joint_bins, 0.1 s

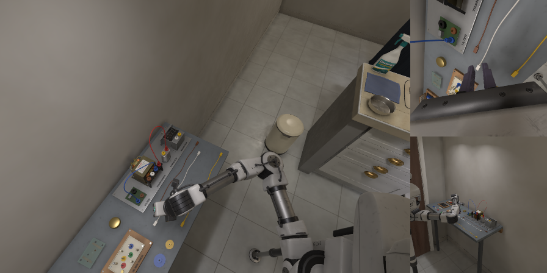R joints 64 92 -80 118 80 -82 110, 748 -29 93, 37 5 -93, -76 -56 -34, 18. Torso joints 610. Base. Camera 575 115 960, 15 -53 -84, -92 -38 7

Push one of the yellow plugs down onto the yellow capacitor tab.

131 123 132 126 140 125 140 42 128 128 128 128
